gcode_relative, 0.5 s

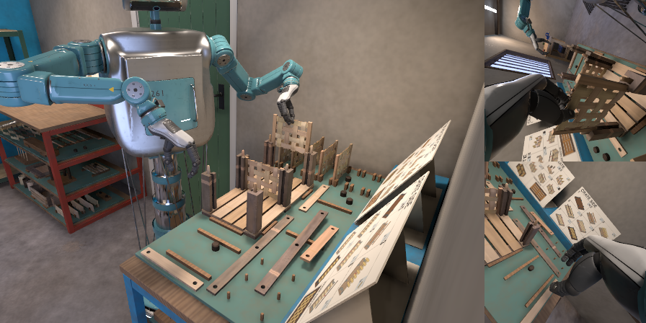R 478 -102 279, 0 0 -100, 82 58 0, 50, tips 15 14 125, 21 79 126, 4 79 126. L 290 424 281, 48 10 -87, -35 93 -9, 1, tips 15 -38 124, 23 -53 126, 6 -54 125. Base. Camera 1197 -357 655, -77 48 -43, 52 86 2

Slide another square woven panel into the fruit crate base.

T1 G91 G1 X0.0 Y0.0 Z0.0 A0.0 B0.0 C0.0 S49.8
T2 G91 G1 X-0.9 Y-0.8 Z-80.3 A0.0 B0.5 C0.0 S0.0
